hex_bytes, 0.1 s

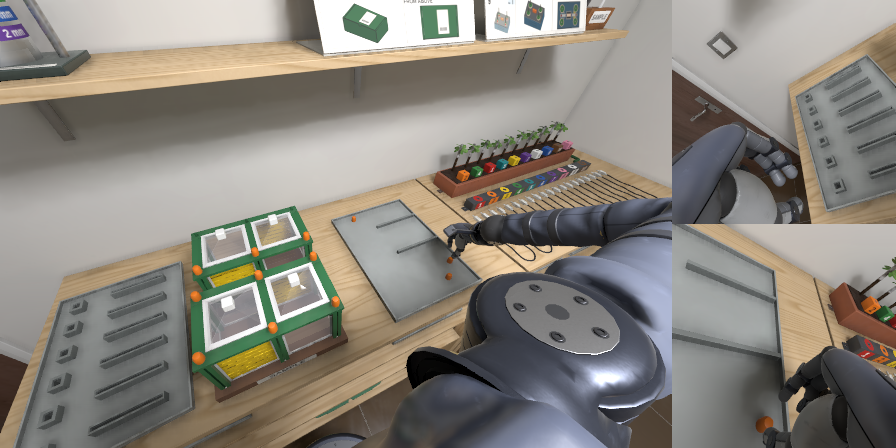R 379 619 528, 0 100 0, 4 0 100, 16, tips 15 25 125, 15 69 125, 7 43 74, -10 40 66, -21 39 60. L -520 344 -23, 0 100 0, 62 0 -78, 18, tips 15 -30 124, 24 -63 125, 6 -64 126, -10 -40 66, -22 -39 59. Base. Head -38 44. Camera 695, 0 69 72, 100 0 0

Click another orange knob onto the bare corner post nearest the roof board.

7D780383180380782ED47800800800800800800800800800800800800800800800800800800800800800CFB800800800800800800800800800800800800800800800800800800800800
